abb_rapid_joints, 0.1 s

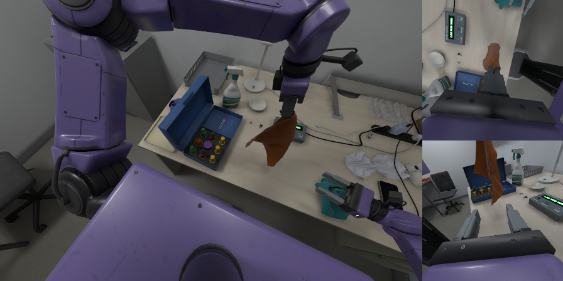R joints 130 113 27 110 132 77 -127, 374 -299 177, 25 95 -18, 97 -25 0, 59. L joints 134 14 68 92 116 81 -47, 440 -59 382, 1 -26 -97, -100 -3 0, 2. Torso joints 751. Base. Head 25 62. Camera 109 27 698, 43 20 -88, 42 -91 0
T_ROB_R: MoveAbsJ [129.5,113.1,26.8,109.7,132.1,76.7,-127.4], vmax, fine, tool0;
T_ROB_R: g_MoveTo 58.7;
T_ROB_L: MoveAbsJ [134.4,14.4,67.7,92.3,115.8,80.8,-46.8], vmax, fine, tool0;
T_ROB_L: g_MoveTo 1.9;
Set_torso [750.9];
Set_base [0.0,0.0,0.0];
Set_head [24.9,62.0];

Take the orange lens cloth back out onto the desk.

T_ROB_L: MoveAbsJ [134.6,14.4,67.7,92.7,115.9,80.4,-45.1], vmax, fine, tool0;
T_ROB_L: g_MoveTo 0.3;
